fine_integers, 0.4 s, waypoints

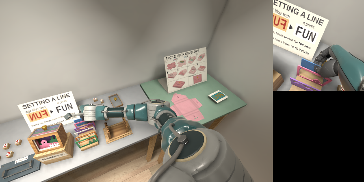R 643 -150 94, 21 26 -94, 91 -41 9, 0, tips 15 41 124, 24 54 125, 6 54 125, -10 40 64, -21 39 58. Base. Camera 108 -63 776, 47 -51 -72, -74 -68 0
64343,-15032,9430,-25055,-16379,-4948,0,1499,4121,12391,2391,5442,12494,636,5412,12481,-995,4011,6364,-2114,3944,5760,0,0,0

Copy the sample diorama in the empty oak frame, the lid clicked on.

64358,-15019,13249,-25051,-16378,-4950,0,1578,4917,12106,2304,4991,12409,622,4969,12396,-991,4012,5949,-2058,3991,5478,5,16,2
